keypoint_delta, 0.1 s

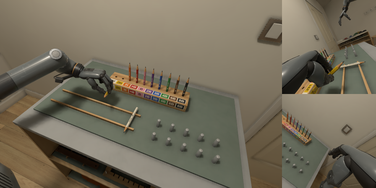R 347 230 168, 0 100 0, 33 0 94, 96, tips 17 -13 122, 29 106 123, 6 107 125, -18 107 121. L -137 459 496, 49 85 -20, -87 48 -10, 6, tips 17 -36 123, 24 -58 125, 6 -58 125, -13 -41 57. Base. Camera 562, 3 69 73, 100 -4 0

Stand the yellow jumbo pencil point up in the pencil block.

R500500500 L491490540534474476521478484t501490497i499507498m500506497r500500500 B500500500
